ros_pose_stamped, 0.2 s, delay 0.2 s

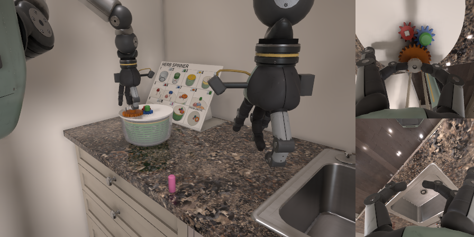R 563 40 200, -2 1 -100, -4 100 1, 30, tips 0 -25 129, 23 103 129, 0 22 131, -23 102 130. L 238 548 144, 0 1 -100, 47 -88 -1, 23, tips 0 21 129, 23 -88 141, 0 -20 130, -23 -88 140. Base. Camera 436 -333 386, -3 95 -31, 100 3 -2
right_pose: {position: {x: 0.5635, y: 0.0397, z: 0.2001}, orientation: {x: 0.020, y: -1.000, z: -0.004, w: 0.008}}
right_gripper: {position: 0.0299}
right_thumb: {thumb_x: 0.0000, thumb_y: -0.0252, thumb_z: 0.1294}
right_index: {index_x: 0.0230, index_y: 0.1025, index_z: 0.1290}
right_middle: {middle_x: 0.0000, middle_y: 0.0224, middle_z: 0.1308}
right_ring: {ring_x: -0.0230, ring_y: 0.1015, ring_z: 0.1302}
left_pose: {position: {x: 0.2377, y: 0.5484, z: 0.1438}, orientation: {x: -0.970, y: -0.241, z: -0.003, w: 0.004}}
left_gripper: {position: 0.0234}
left_thumb: {thumb_x: 0.0000, thumb_y: 0.0213, thumb_z: 0.1285}
left_index: {index_x: 0.0230, index_y: -0.0876, index_z: 0.1408}
left_middle: {middle_x: 0.0000, middle_y: -0.0198, middle_z: 0.1304}
left_ring: {ring_x: -0.0230, ring_y: -0.0884, ring_z: 0.1401}
base: {forward: 0.0000, left: 0.0000, turn_left: 0.000}

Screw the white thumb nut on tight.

right_pose: {position: {x: 0.5638, y: 0.0405, z: 0.1997}, orientation: {x: 0.020, y: -1.000, z: -0.004, w: 0.009}}
right_gripper: {position: 0.0306}
right_thumb: {thumb_x: 0.0000, thumb_y: -0.0251, thumb_z: 0.1295}
right_index: {index_x: 0.0230, index_y: 0.1028, index_z: 0.1292}
right_middle: {middle_x: 0.0000, middle_y: 0.0226, middle_z: 0.1309}
right_ring: {ring_x: -0.0230, ring_y: 0.1030, ring_z: 0.1288}
left_pose: {position: {x: 0.2391, y: 0.5494, z: 0.1358}, orientation: {x: -0.991, y: -0.134, z: -0.002, w: 0.003}}
left_gripper: {position: 0.0074}
left_thumb: {thumb_x: 0.0000, thumb_y: 0.0008, thumb_z: 0.1162}
left_index: {index_x: 0.0230, index_y: -0.0856, index_z: 0.1415}
left_middle: {middle_x: 0.0000, middle_y: 0.0127, middle_z: 0.1076}
left_ring: {ring_x: -0.0230, ring_y: -0.0803, ring_z: 0.1447}
base: {forward: 0.0000, left: 0.0001, turn_left: 0.000}
